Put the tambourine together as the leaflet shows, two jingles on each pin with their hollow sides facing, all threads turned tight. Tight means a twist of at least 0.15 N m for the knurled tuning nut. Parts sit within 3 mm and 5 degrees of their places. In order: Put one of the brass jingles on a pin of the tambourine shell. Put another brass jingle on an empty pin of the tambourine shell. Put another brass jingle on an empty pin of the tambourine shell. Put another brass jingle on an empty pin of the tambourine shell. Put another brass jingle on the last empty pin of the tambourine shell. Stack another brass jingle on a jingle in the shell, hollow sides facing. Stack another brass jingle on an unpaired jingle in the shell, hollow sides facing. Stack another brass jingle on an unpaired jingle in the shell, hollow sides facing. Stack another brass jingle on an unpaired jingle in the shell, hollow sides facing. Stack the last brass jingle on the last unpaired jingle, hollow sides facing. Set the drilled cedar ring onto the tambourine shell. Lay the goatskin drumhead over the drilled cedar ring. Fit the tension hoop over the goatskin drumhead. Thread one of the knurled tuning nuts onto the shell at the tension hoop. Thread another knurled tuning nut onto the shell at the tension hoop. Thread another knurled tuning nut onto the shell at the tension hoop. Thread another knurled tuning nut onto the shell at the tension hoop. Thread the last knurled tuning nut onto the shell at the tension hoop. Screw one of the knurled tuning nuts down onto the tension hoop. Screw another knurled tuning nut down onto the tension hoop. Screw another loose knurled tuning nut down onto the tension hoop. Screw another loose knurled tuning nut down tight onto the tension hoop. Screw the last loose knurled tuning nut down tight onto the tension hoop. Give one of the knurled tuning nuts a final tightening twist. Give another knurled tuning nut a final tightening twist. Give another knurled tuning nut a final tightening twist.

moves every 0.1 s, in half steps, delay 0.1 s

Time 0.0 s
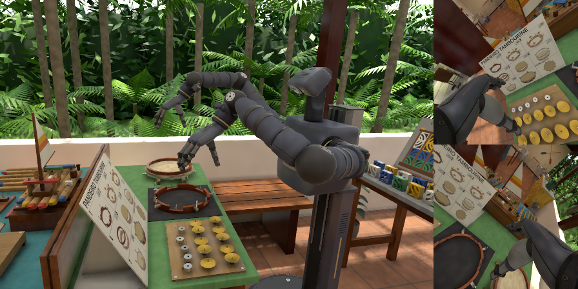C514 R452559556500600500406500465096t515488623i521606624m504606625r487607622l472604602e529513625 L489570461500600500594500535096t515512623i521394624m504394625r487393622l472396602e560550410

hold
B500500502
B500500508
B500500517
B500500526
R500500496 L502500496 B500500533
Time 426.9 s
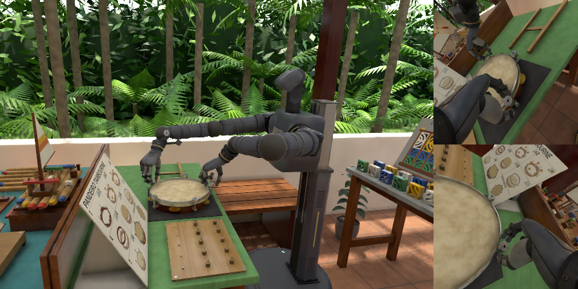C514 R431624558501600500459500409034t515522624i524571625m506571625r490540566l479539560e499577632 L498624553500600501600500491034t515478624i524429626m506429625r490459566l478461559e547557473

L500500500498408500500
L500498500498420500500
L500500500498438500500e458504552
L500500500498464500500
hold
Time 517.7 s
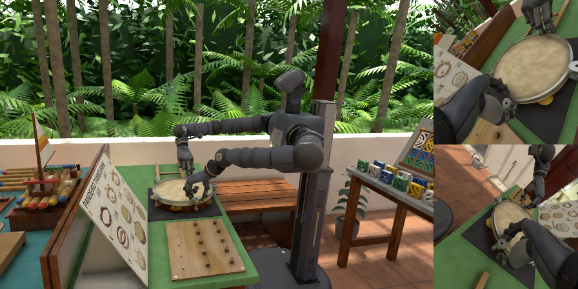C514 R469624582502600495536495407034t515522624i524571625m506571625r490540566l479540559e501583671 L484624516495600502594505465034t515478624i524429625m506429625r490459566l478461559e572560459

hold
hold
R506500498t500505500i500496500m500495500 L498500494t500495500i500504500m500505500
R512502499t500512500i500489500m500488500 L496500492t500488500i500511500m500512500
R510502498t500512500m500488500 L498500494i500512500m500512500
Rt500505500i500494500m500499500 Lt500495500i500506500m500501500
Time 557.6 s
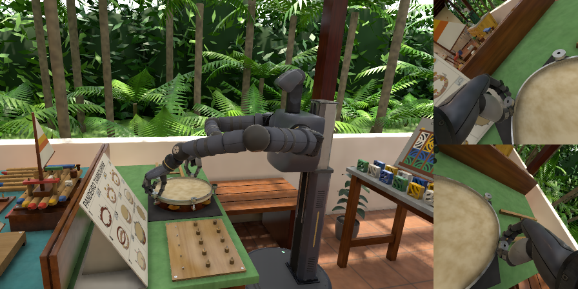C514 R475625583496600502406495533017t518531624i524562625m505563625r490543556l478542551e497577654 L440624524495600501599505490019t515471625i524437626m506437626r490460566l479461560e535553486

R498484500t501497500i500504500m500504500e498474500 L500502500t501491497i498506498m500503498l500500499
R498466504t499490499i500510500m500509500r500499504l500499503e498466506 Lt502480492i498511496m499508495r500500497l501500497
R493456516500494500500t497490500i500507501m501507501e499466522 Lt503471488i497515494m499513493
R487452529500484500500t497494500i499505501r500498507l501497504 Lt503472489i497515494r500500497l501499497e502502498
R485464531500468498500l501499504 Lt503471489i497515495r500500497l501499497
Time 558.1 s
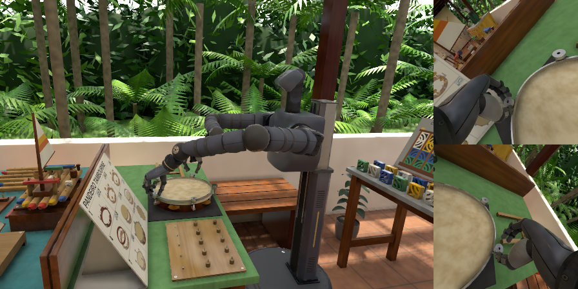C514 R474619584495600501405495532036t518521624i525572625m505572625r490542559l478541553e497570656 L440624524495600501599505490015t515470624i524439625m506440625r490460563l479461557e535554486

R487480525500452498500t499501500r500500503 Lt503472489i497516494m500513494
R489496528502444500500t499501500r500500502l500500503 Lm500512495r500500497l500500498
R482494533502442500500r500500502
R480494539500442498500l500500502 Lr500499497l500500498
R480496541500442498500r500500501
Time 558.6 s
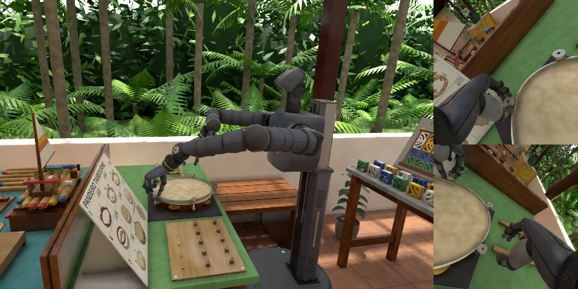C514 R470613592496600501401496489038t515520624i524573626m506573626r490541565l479539558e501566676 L440624524495600501599505490015t515469624i524439625m506440625r490460559l479460554e535553486

R478496541500442500500
R478496541502442500500 Lr499499499l500499499
R478496543502444498500
R478496543500444498500
R478496541500442500500 Lt503472489i497515495r500499499l500499499
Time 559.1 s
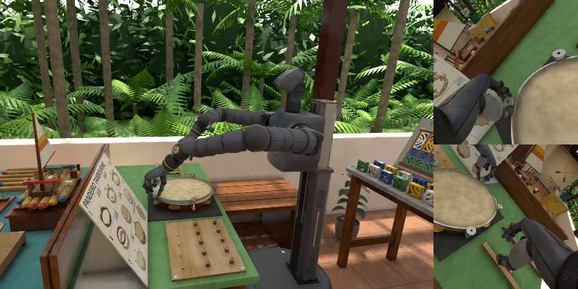C514 R464612604497600500421498439038t515520624i524573626m506573626r490541566l478539559e511567695 L440624524495600501599505490015t515469624i524439625m506440625r490458557l479459552e535553486

R478496541502440500500 L500500500500502500500
R478496541502442498500 L498500500500512502500
R478496541500442498500 L498500500500524502500
R478496541500442500500 L500500500500538500500t502473490m499511495
R478496541502440500500 L500500498500550498500
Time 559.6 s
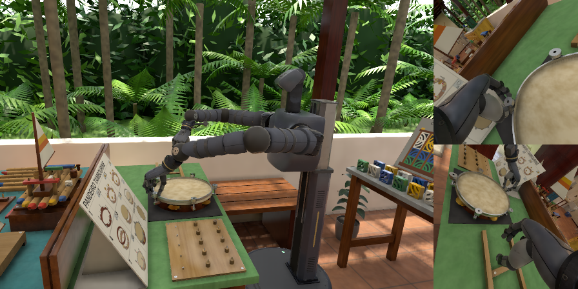C514 R458611615499600499464499407038t515520624i524573626m506573626r490541566l478539559e515570700 L440624524494600501598506481015t516470624i524439626m506440625r490458556l478458551e535555485

R480496541502440500500e479502473 L500500498500556498500
R480496539502442498500e478500467 L500500498500556500500t499475490m500509495r500499500
R480496537502446500500e476498463 L502500498500554502500t496475490m501508496
R482496533502452500500 L502500500500554502500t493476491
R489496528502464500500 L502500500500550500500
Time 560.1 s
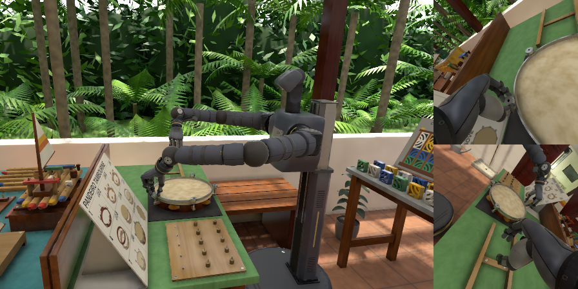C514 R452610626500600499517499401038t515520624i524573626m506573626r490541566l478539559e509571693 L440624524496600503578505438014t523468624i524437626m505442624r490457556l478458551e534567484

R493496518502476500500 L504500500500542500500t488477491i497518493
R496498510502486500500 L506500502498528500500t485478491i498519493m500505497
Lt484478491
R502498500500500500500 Lt494479491m500504498
Lt499479492i496521493m500505499
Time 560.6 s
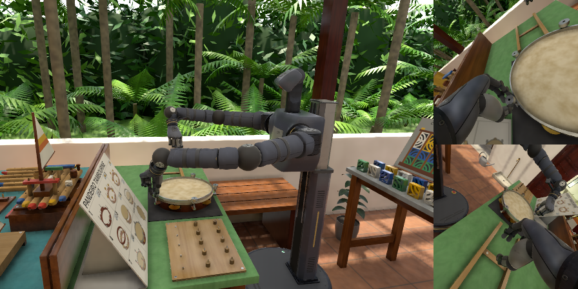C514 R450609630500600500537500407038t515520624i524573626m506573626r490541566l478539559e506571687 L440625524497600505556506418011t513466623i525436626m506444623r490457556l478458551e530572490

L502498500t510487496i497512496m500506498
R502500500 L500498498500500500500t508491497i499504499
Lt506493498
L500498498t505496499i500501500m499506498l500500501
L496494500t503508503i501492502m500497500r500502504l501501503
